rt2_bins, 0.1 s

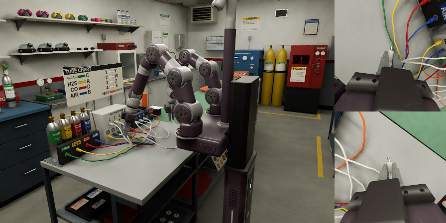R 434 -314 89, 21 -31 -93, -73 -68 6, 14. L 453 180 145, 24 20 -95, 73 -68 4, 14. Base. Camera -385 1137 623, 49 -83 -28, -86 -50 -2

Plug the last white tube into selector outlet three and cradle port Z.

0 142 124 128 130 131 145 254 140 109 130 124 128 111 254 128 128 128
